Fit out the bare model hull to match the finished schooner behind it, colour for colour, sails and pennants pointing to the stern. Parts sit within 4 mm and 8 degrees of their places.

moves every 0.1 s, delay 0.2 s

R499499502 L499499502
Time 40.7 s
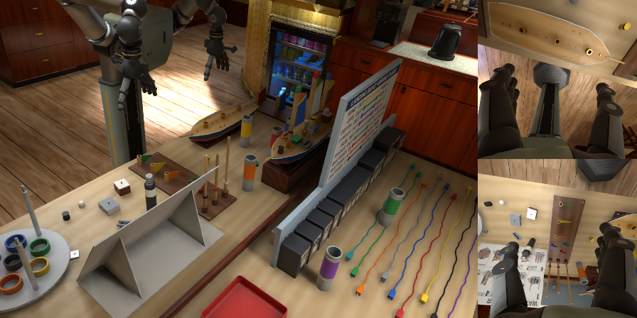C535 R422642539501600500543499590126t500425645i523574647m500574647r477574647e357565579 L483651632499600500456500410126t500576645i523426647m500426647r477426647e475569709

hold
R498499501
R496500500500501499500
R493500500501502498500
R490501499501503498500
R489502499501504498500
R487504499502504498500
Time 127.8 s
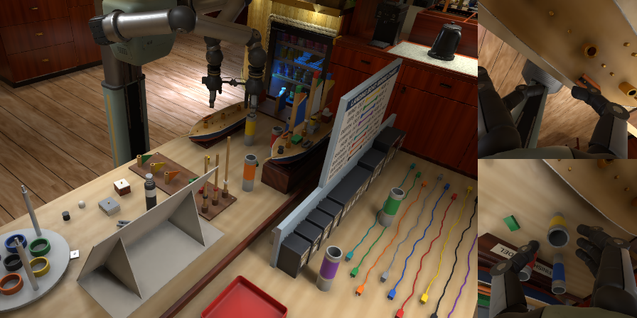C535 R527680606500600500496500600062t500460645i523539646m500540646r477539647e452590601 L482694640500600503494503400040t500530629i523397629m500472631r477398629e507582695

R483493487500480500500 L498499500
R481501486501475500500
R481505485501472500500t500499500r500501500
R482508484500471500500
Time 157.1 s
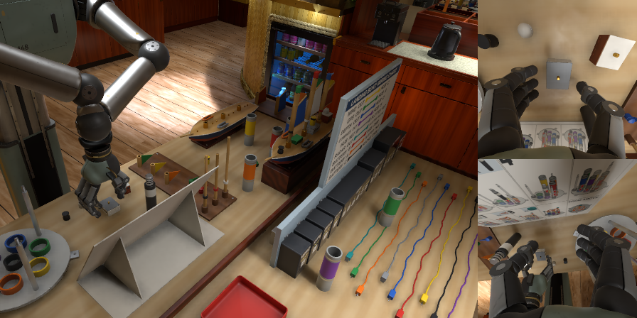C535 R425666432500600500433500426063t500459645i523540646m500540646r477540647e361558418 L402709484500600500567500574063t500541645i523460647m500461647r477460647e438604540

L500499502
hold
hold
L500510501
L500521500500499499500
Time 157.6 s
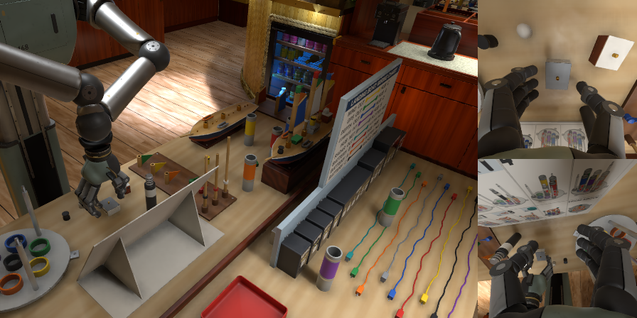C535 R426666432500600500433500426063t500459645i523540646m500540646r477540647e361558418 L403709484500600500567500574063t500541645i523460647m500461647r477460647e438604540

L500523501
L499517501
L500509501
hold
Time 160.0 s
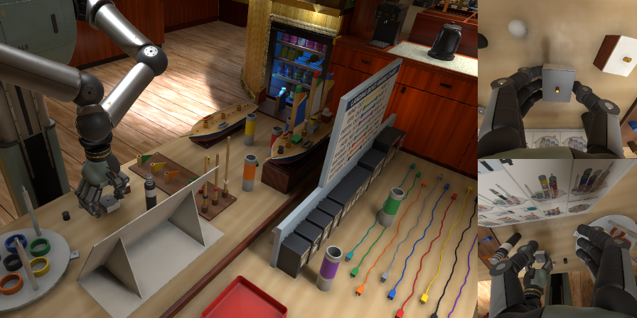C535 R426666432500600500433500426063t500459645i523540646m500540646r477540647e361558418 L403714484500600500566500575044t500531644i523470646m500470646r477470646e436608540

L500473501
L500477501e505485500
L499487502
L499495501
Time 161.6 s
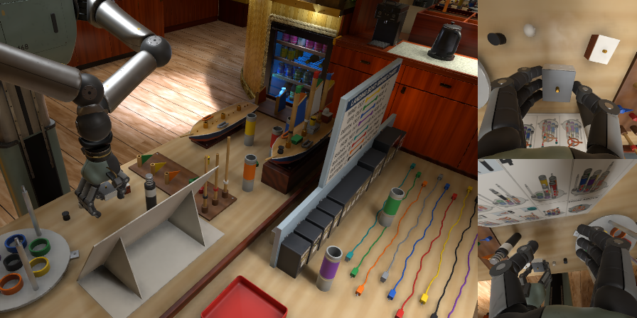C535 R426666432500600500433500426063t500459645i523540646m500540646r477540647e361558418 L403701484500600500566500575044t500531644i523470646m500470646r477470646e439600540

B475536500
B470544500
B468546500
B470543500
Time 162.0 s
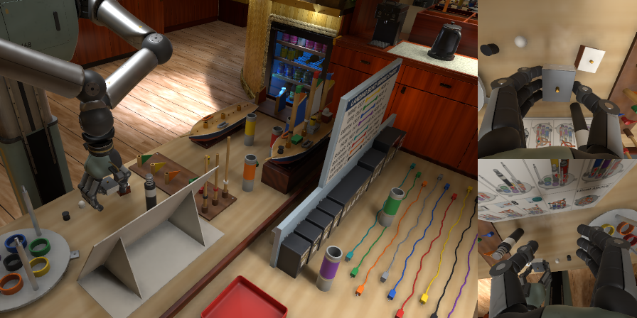C535 R425667439500600501433501426063t500459645i523540646m500540646r477540647e360557429 L402701491500600501566499575044t500531644i523470646m500470646r477470646e439600552

B475535500
B484524500
B493511500
hold
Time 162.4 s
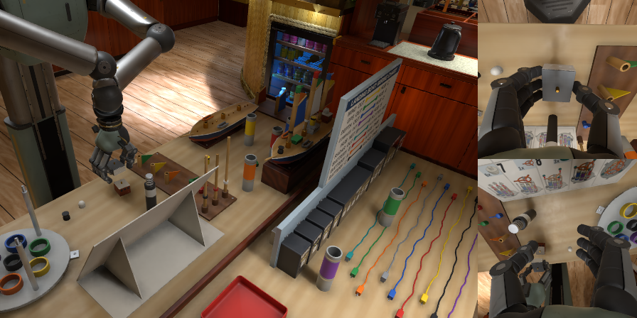C535 R423665468500600499433500426063t500459645i523540646m500540646r477540647e358558452 L400701519500600499566500575044t500531644i523470646m500470646r477470646e437600574

hold
hold
hold
hold
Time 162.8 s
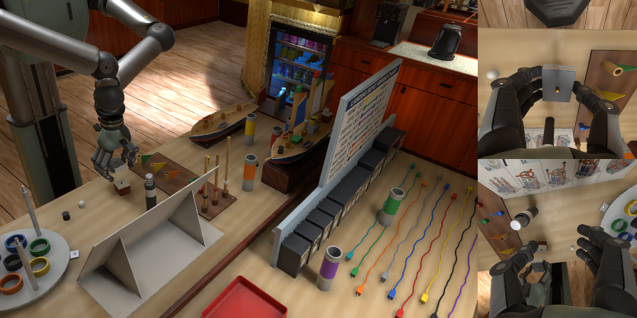C535 R423667468500600500433500426063t500459645i523540646m500540646r477540647e359558455 L400701520500600500566500575044t500531644i523470646m500470646r477470646e436600577

hold
hold
hold
hold
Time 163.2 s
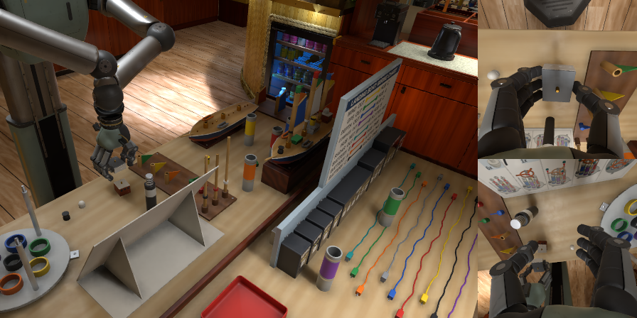C535 R423666469500600500433500426063t500459645i523540646m500540646r477540647e358557455 L400701521501600500566500575044t500531644i523470646m500470646r477470646e437600577

L504486506500502500500e506482501
L510473514500504500500e514470509
L520472525500508500500e520472522
L528479535500512500500e523478534
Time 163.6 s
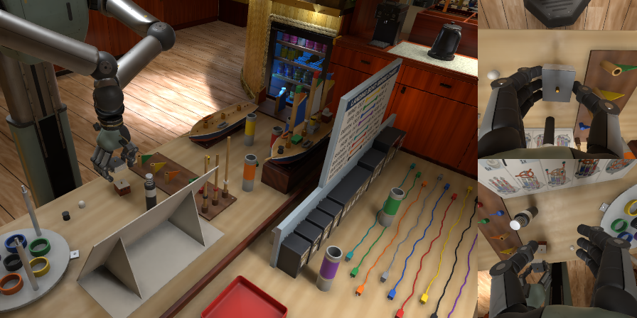C535 R423666469500600500433500426063t500459645i523540646m500540646r477540647e358558455 L401699522500600500567500574044t500531644i523470646m500470646r477470646e438597578

L534486540500514500500
L536491541500515500500
L535494541500515500500
L534496541500515500500
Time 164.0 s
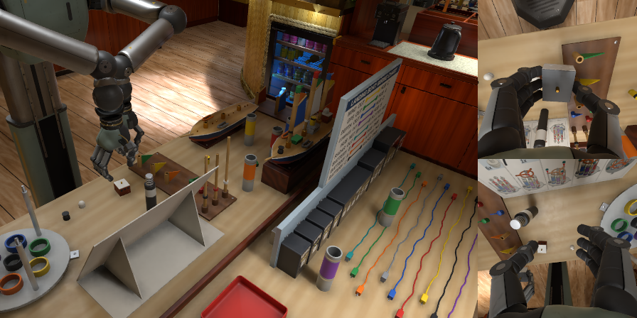C535 R423666469500600500433500426063t500459645i523540646m500540646r477540647e358558455 L412690535501600499578500562044t500531644i523470646m500470646r477470646e447587591

L535497542500515500500
L535497541500515500500
L535497541500515500500
L534497540500515500500
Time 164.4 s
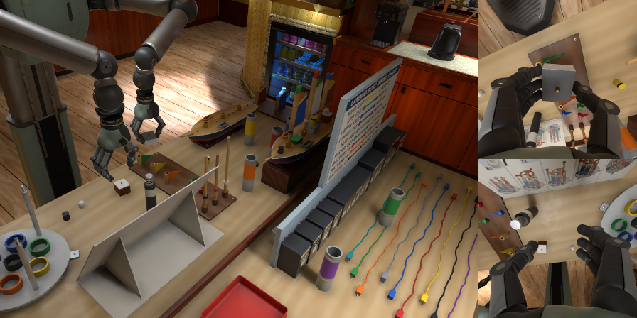C535 R423666469500600500433500426063t500459645i523540646m500540646r477540647e358558455 L428688553501600499590500543044t500531644i523470646m500470646r477470646e453582614

L534497540500514500500
L535497540500514500500
L536497541500515500500
L535497541500516500500e492491536
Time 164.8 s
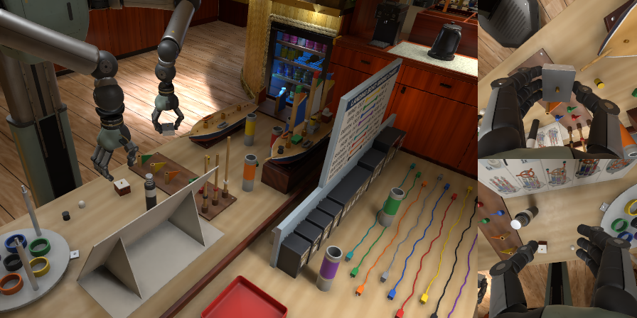C535 R423666469500600500433500426063t500459645i523540646m500540646r477540647e358558455 L444687570500600498598500522044t500531644i523470646m500470646r477470646e453579635

L535497540500515499500
L535497540500515499500
L535498540500515500500
L535497540501515500500
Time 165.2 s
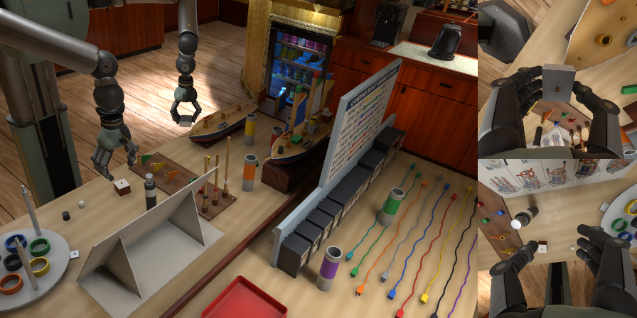C535 R423666469500600500433500426063t500459645i523540646m500540646r477540647e358557455 L460686588500600498600500499044t500531644i523470646m500470646r477470646e449575653

L534497540500515499500
L534496539500515499500
L534497540500515500500e494507511
L535497540500515500500
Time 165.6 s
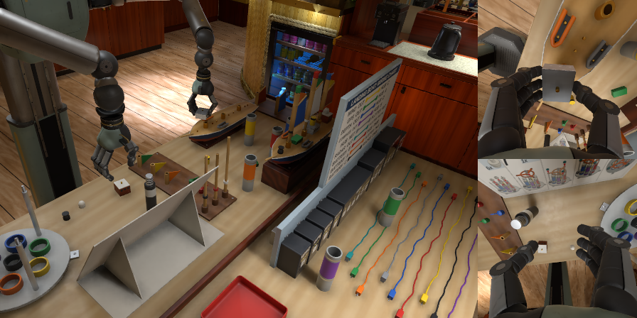C535 R423666469500600500433500426063t500459645i523540646m500540646r477540647e358557455 L476685606499600498597500476044t500531644i523470646m500470646r477470646e444575664

L534499540501515500500
L535501539500515499500
L533508537500515499500
L530513534501514499500
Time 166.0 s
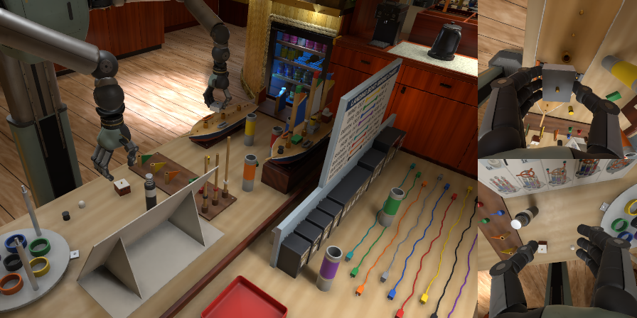C535 R423666469500600500433500426063t500459645i523540646m500540646r477540647e358558455 L491685624498600498589500455044t500531644i523470646m500470646r477470646e442576668

L520519524501509499500
L510521512500504499500
L503513505
hold
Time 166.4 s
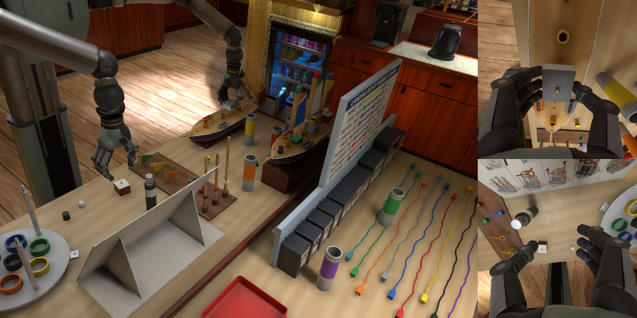C535 R423666469500600500433500426063t500459645i523540646m500540646r477540647e358558455 L504691638498600498579500439044t500531644i523470646m500470646r477470646e445580664

hold
hold
hold
hold
